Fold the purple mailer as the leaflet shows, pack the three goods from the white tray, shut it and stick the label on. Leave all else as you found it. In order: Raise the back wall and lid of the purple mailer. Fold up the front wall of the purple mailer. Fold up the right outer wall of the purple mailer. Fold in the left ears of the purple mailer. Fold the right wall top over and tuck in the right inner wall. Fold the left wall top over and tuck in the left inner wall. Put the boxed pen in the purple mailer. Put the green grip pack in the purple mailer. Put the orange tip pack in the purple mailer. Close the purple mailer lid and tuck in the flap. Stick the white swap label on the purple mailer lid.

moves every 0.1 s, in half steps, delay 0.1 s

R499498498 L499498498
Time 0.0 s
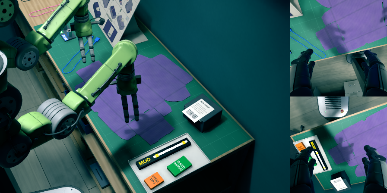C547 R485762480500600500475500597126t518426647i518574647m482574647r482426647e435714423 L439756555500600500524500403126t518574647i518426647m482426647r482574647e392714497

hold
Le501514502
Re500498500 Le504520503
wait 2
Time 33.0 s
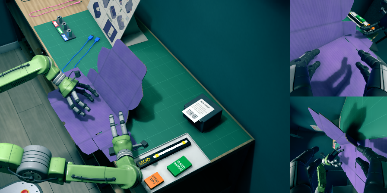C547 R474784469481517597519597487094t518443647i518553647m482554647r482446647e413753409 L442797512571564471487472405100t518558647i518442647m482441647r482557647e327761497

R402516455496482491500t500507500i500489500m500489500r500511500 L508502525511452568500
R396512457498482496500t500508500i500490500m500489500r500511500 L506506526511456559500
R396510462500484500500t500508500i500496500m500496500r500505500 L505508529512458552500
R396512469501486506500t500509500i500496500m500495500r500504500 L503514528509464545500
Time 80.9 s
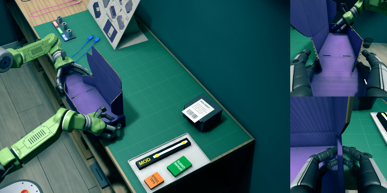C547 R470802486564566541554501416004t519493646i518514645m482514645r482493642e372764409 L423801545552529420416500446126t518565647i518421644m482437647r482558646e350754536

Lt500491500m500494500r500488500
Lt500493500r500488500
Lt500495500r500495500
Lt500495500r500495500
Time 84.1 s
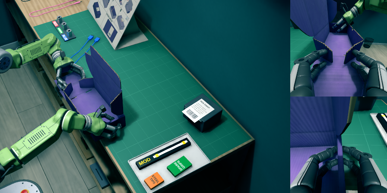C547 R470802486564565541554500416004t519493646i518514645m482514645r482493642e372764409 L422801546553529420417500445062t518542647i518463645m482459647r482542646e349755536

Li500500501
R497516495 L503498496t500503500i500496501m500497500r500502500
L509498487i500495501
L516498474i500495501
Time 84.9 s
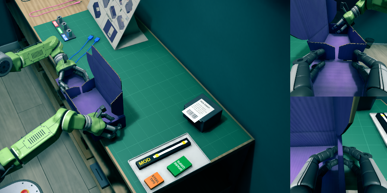C547 R470802485564565540553500415004t519494646i518514645m482514645r482493642e372764409 L426801539552529420416500445075t518546646i518455647m482455647r482545646e349756532

L523500462t500506500i500492499m500496500r500504500
L521500465i500493499
L517498471t500507500i500492499m500496500r500505500
L514500478i500495500r500503500
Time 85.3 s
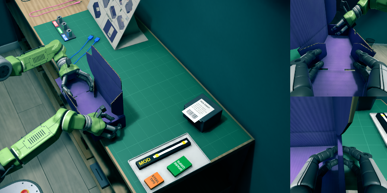C547 R470802485564565541554500416004t519494646i518514645m482514645r482493642e372764409 L431801532553529420416500445089t518552647i518447646m482450647r482548647e350758527

L513500480t501507500i500493500m500495500r500507500
L511500481t501504500i500495500m500498500
L508498485t500503500i500492500m500495500r500511500
Rt500511495i500489496m500489496r500503499 L506500486i500493499r500512499
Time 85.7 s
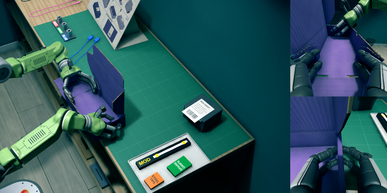C547 R470802486564565541554500416004t519493646i518514645m482514645r482493642e372764409 L433801530552529420416501445098t519557647i518444647m482446647r482551647e350759525

R497510495t500504499i500496499m500496499r500501500 Lr500512499
R499506494t500499500i500501500m500501500r500499500 L501500493t500502499i500493498m500496499r500513498
R500502496504504496500t500499500i500501500r500499500 L492500506t500503499i500492498m500494499r500514497
R500498496t500498500i500502500m500501500r500498500 L484500521t500503499m500492499r500515497
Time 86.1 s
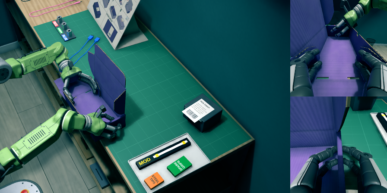C547 R470802485564565541553500415008t519491647i518515645m482515645r482491643e372764409 L433801529553529420416501445100t519559646i518443647m482446647r482554648e350759525

R498498496t500499499i500503500m500502500r500498500 L477500531i500491498r500515496
Rt500494499i500506500m500506500r500493500 L474498537m500492498r500514496
Rt500484499i500512501m500513501r500483502 L468498545t500499501m500493498r500513496
Rt500481500i500513501m500513501r500483503 L462494554i500494498m500498499
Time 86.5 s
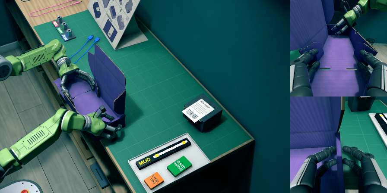C547 R470801485565564541553501415023t519483646i518521645m482521646r482483644e371764409 L428801537553529420417501445107t519560646i518438646m482438646r482564646e349757529

Rt500489501i500509501m500509501r500489503 L461494557m500501501r500505498
Ri500503500m500503500 L458492550t500496500i500502500m500505501r500495501
Ri500499500m500499500 L437488518500498500500t500490500i500512501m500510501r500486502
R496496497 L414480484501496497500i500516501m500512500r500482502
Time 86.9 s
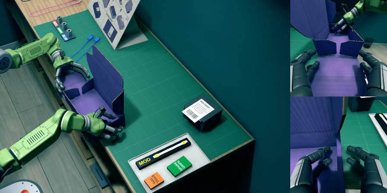C547 R470801485565564541553501415041t519471647i518529646m482529646r482472647e371764409 L419799546553529421417501444101t519555647i518439646m482443647r482563645e346755534

R488474490 L399480463496492500500i500515501m500512500r500485501
R480450486 L397480459488488504500i500514501m500512500r500486501
R476434483 L405494466475482512500t500498500i500513500m500512500r500487500
R475436486496504502500 L418510474465478519500t500496500i500512500m500512500r500488500e456504455
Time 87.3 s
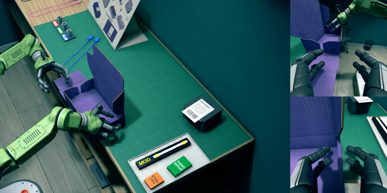C547 R466793483565563541553501415040t519472647i518528646m482528646r482472647e368762406 L399796540560526425423494436076t519549647i518457647m482458647r482544647e332757519

R479450502476520510500 L435530485455472527500t500492500i500505500m500505500r500489500
R480464519454538516500 L448544494448468530500t500491500i500505500m500505500r500495500
R481474529453542519500 L464556504443466535500t500491500i500504500m500504500r500496500
R478482533466532517500 L479562512443464537500t500499500i500503500m500503500
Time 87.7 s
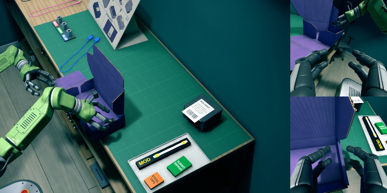C547 R463786484565574517538486409040t519472647i518528646m482528646r482472647e374758412 L388802538571516431440462430061t519540647i518464647m482465647r482535646e327758515

R476500537480516519500 L492564520443464539500t500495499i500510498m500510498r500489498
R476518541492504520500 L502560521446466540500t500495500i500501500m500501500r500499500
R480534550504490518500 L510554524451468537500
R484548554513478518500 L518550527457470535500r500504501
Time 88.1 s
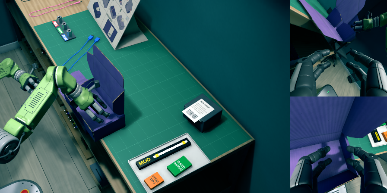C547 R458788492557582501532480407040t519472647i518528646m482528646r482472647e382752426 L388815543582511444472423443049t519534646i518469646m482470646r482530646e325762516

R493554553519472515500 L524544531460472531500
R499550547521474512500 L528540529465474528500
R502542539518476509500 L528534526470478526500
R503532530514480506500 L528526524475482521500
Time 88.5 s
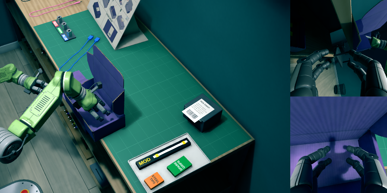C547 R456798503546586520549494413040t519472647i518528646m482528646r482472647e384754427 L393824550589515457499406465050t519533647i518467647m482468647r482533647e326763520

R503528516511488504500 L524518522480484519500
R502524504 L520514517485486514500
R499524498 L511510508491492509500
R498530496
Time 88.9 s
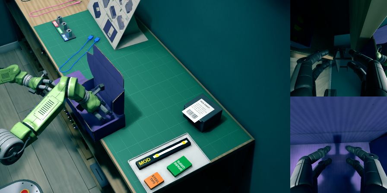C547 R457803507543586528555500416040t519472647i518528646m482528646r482473646e385756427 L398828554591519463512403479050t519533647i518467647m482468647r482533647e327763522

R498532496m500500501r500499500
Rr500498501
Rm500499502
Rr500498502
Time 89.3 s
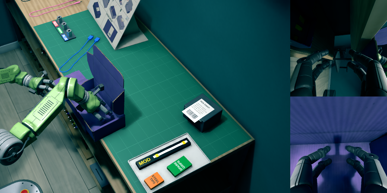C547 R457803507543586528555500416040t519472647i518528646m482529645r482473645e385756427 L397828554591520464513403480050t519533647i518467647m482468647r482533647e328763522

hold
Rm500499503r500497503
hold
L503500501
Rr500496502
Rm500499502
L503500501
Rr500495501
Rm500499502 L505498502
L510494502
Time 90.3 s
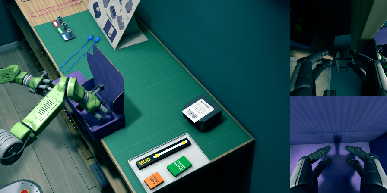C547 R457803507543586528555500416040t519472647i518528646m482528646r482473647e385756428 L397828554591520464513403479050t519533647i518467647m482468647r482533647e328763522

L511476504501500502500t500498500i500503500m500503500r500497500
L504446504504504504500t500490498i500514497m500514497r500486497
Rr500495502 L501424506510512511500t500495500i500504500m500504500r500496500
L501416506515518517500t500493498i500509498m500509498r500491498
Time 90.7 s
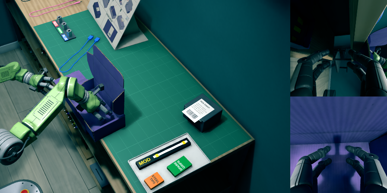C547 R457803507543586528554500416040t519472647i518528646m482528646r482473646e385756428 L398823555590522463514403478042t519530646i518471646m482472646r482528646e327762520

Rm500500502 L504420503519524524500t500486496i500519494m500519494r500481494
L506422499525528532500t500478492i500531487m500531487r500469487
R498534496 L513426494528530538500t500487497i500518494m500519494r500482494
Rr500494502 L521428488526528539500t500514506i500484507m500483507r500516507
